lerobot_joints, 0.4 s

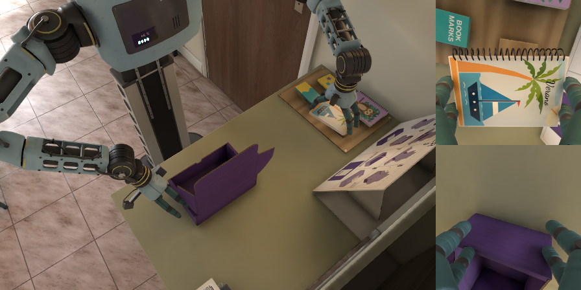R joints 75 69 -114 123 50 -39 -118, 395 -192 55, 29 30 -91, -94 -8 -33, 88, tips 19 -52 131, 19 52 131, -19 52 131, -19 -52 131. L joints 55 62 -67 90 74 -81 -146, 486 362 102, 1 0 -100, 99 14 1, 112, tips 19 70 128, 19 -70 128, -19 -71 128, -19 71 128. Torso joints 771. Base. Camera 819 -288 938, -47 30 -83, 59 80 -5
{"right_j1.pos": 74.6, "right_j2.pos": 68.5, "right_j3.pos": -114.2, "right_j4.pos": 122.9, "right_j5.pos": 50.4, "right_j6.pos": -38.5, "right_j7.pos": -117.6, "right_grip.pos": 78, "right_thumb_x.pos": 18.6, "right_thumb_y.pos": -51.8, "right_thumb_z.pos": 130.9, "right_index_x.pos": 18.6, "right_index_y.pos": 52.0, "right_index_z.pos": 131.1, "right_middle_x.pos": -18.6, "right_middle_y.pos": 52.1, "right_middle_z.pos": 131.1, "right_ring_x.pos": -18.6, "right_ring_y.pos": -52.2, "right_ring_z.pos": 131.0, "left_j1.pos": 55.0, "left_j2.pos": 61.9, "left_j3.pos": -66.9, "left_j4.pos": 89.5, "left_j5.pos": 73.8, "left_j6.pos": -81.0, "left_j7.pos": -146.4, "left_grip.pos": 100, "left_thumb_x.pos": 18.6, "left_thumb_y.pos": 70.3, "left_thumb_z.pos": 128.0, "left_index_x.pos": 18.6, "left_index_y.pos": -70.0, "left_index_z.pos": 128.3, "left_middle_x.pos": -18.6, "left_middle_y.pos": -70.7, "left_middle_z.pos": 128.2, "left_ring_x.pos": -18.6, "left_ring_y.pos": 71.3, "left_ring_z.pos": 127.9, "t1.pos": 771.5, "forward.pos": 0.0, "left.pos": 0.0, "turn_left.pos": 0.0}

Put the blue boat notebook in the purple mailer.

{"right_j1.pos": 74.8, "right_j2.pos": 66.9, "right_j3.pos": -114.6, "right_j4.pos": 121.5, "right_j5.pos": 52.8, "right_j6.pos": -39.7, "right_j7.pos": -118.7, "right_grip.pos": 78, "right_thumb_x.pos": 18.6, "right_thumb_y.pos": -51.7, "right_thumb_z.pos": 131.1, "right_index_x.pos": 18.6, "right_index_y.pos": 52.0, "right_index_z.pos": 131.2, "right_middle_x.pos": -18.6, "right_middle_y.pos": 50.1, "right_middle_z.pos": 130.1, "right_ring_x.pos": -18.6, "right_ring_y.pos": -22.2, "right_ring_z.pos": 131.0, "left_j1.pos": 52.4, "left_j2.pos": 58.9, "left_j3.pos": -68.1, "left_j4.pos": 109.2, "left_j5.pos": 68.6, "left_j6.pos": -85.4, "left_j7.pos": -95.2, "left_grip.pos": 98, "left_thumb_x.pos": 18.6, "left_thumb_y.pos": 64.8, "left_thumb_z.pos": 130.1, "left_index_x.pos": 18.6, "left_index_y.pos": -58.1, "left_index_z.pos": 132.5, "left_middle_x.pos": -18.6, "left_middle_y.pos": -58.7, "left_middle_z.pos": 132.5, "left_ring_x.pos": -18.6, "left_ring_y.pos": 58.8, "left_ring_z.pos": 132.4, "t1.pos": 771.1, "forward.pos": 0.0, "left.pos": 0.0, "turn_left.pos": 0.0}
